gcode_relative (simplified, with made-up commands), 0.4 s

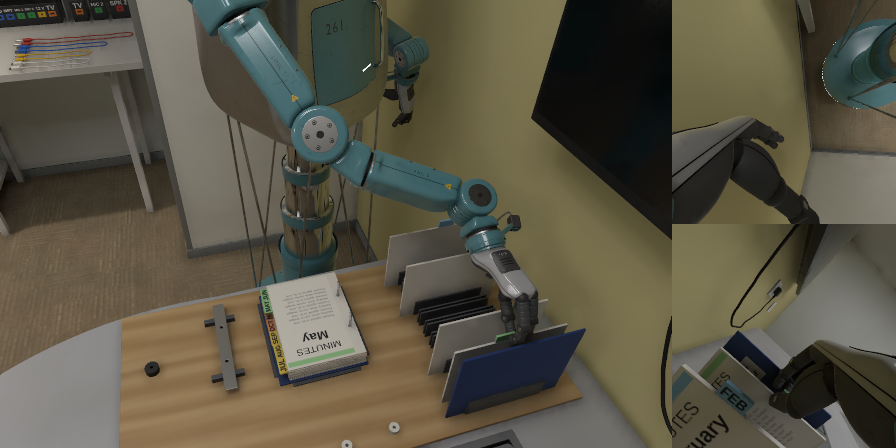R 641 -206 919, 34 -23 -91, 75 -51 41, 7, tips 15 36 124, 21 58 125, 4 58 126. L 15 318 888, -80 14 -59, -60 -29 74, 96, tips 15 12 123, 21 -106 124, 4 -106 125. Base. Camera 728 -795 1592, -47 59 -66, 77 63 2

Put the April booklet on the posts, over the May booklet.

T1 G91 G1 X0.3 Y-0.5 Z-20.0 A0.0 B0.0 C0.0 S2.5
T1 M100 (thumb) -0.1 3.3 -0.1
T1 M100 (index) -0.2 -2.5 -0.4
T1 M100 (middle) 0.5 -3.5 0.2
